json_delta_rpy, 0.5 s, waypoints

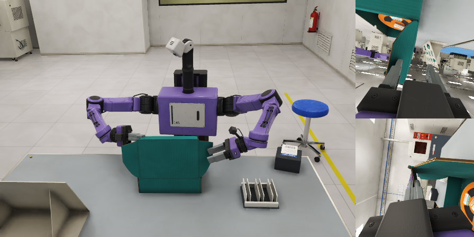R 548 -159 1062, 34 93 13, 31 1 -95, 2. L 590 151 1011, 3 -92 -40, 100 3 -1, 58. Base. Camera 1785 186 1744, -90 -13 -42, -13 99 -3

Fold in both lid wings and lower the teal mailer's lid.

{"right": {"position": {"x": 2.4, "y": -0.3, "z": -1.8}, "rotation": {"roll": -0.1, "pitch": 0.5, "yaw": -1.4}, "grip": 0.00}, "left": {"position": {"x": -9.0, "y": -61.8, "z": 0.7}, "rotation": {"roll": 0.1, "pitch": -0.2, "yaw": -0.4}, "grip": 0.62}, "base": {"forward": 0.3, "left": 0.0, "turn_left": 0.0}}
